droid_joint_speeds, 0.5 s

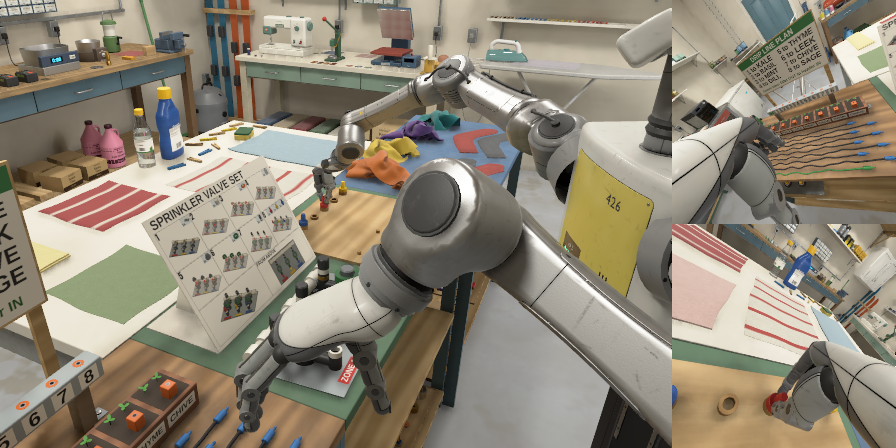R joints 64 92 -102 63 -95 31 -123, 537 -776 888, 0 0 -100, 56 -83 0, 1, tips 16 38 134, 17 63 135, 7 48 73, -11 44 64. L joints 56 86 -32 133 75 -83 61, 560 333 1179, 0 0 -100, -100 0 0, 104, tips 9 10 133, 25 -112 135, 6 -113 135, -11 -113 131. Torso joints 736. Base. Camera 560 716 1567, -4 -89 -46, -100 4 1

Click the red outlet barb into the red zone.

[0.20, 0.19, 0.09, 0.24, -0.12, 0.26, 0.00, 1.00, 0.000, 0.000, 0.000, 0.000, 0.000, 0.000, 0.000, 0.000, -0.007, 0.000, 0.004, -0.005, 0.00, 0.00, 0.00, 0.00, 0.00, 0.00, 0.00, 0.00, 0.000, 0.000, 0.000, 0.000, 0.000, 0.000, 0.000, 0.000, 0.000, 0.000, 0.000, 0.000, 0.000, 0.000, 0.000, 0.000]
